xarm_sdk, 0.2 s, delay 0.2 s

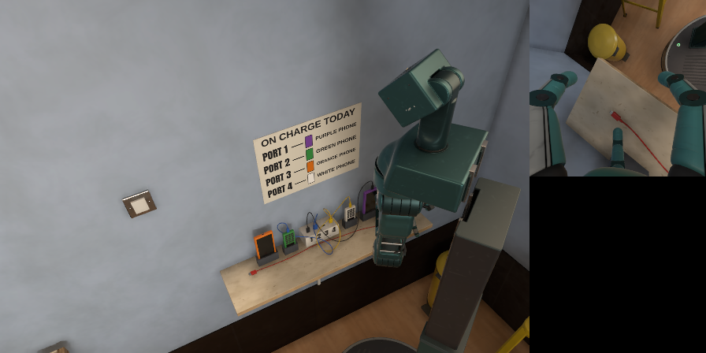R 132 -439 55, -22 -29 -93, 46 81 -36, 130, tips 0 -74 153, 64 37 153, -64 37 153. Base. Camera -116 713 1285, 51 -57 -65, -81 -58 -12
arm.set_servo_cartesian([131.6, -438.9, 54.7, -159.0, -2.5, 149.7])
arm.set_gripper_position(750)
arm.move_thumb(0.0, -73.7, 153.0)
arm.move_index(63.6, 36.7, 153.0)
arm.move_middle(-63.6, 36.7, 153.1)
base.move(0.0, 0.0, 0.0)

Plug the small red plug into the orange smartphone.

arm.set_servo_cartesian([154.1, -442.3, 48.6, -157.5, -1.6, 151.5])
arm.set_gripper_position(585)
arm.move_thumb(0.0, -63.7, 152.3)
arm.move_index(47.4, 27.7, 152.3)
arm.move_middle(-47.7, 27.9, 152.4)
